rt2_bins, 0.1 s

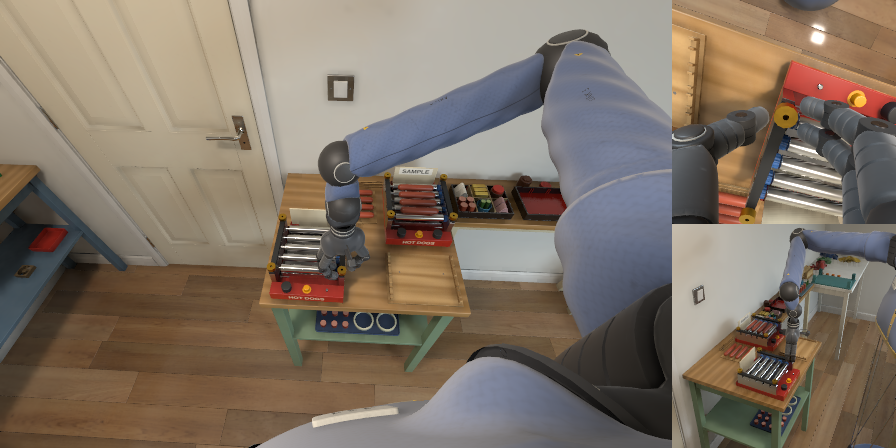R 545 -194 123, 1 -1 -100, 14 99 -1, 30, tips 0 -27 177, 15 25 178, -15 25 178. Base. Head -19 51. Camera 129 -32 871, 59 -20 -78, -33 -94 0

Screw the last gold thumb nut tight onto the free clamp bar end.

0 128 128 128 128 129 165 205 128 128 128 128 128 128 128 128 128 128 128 128 128 128
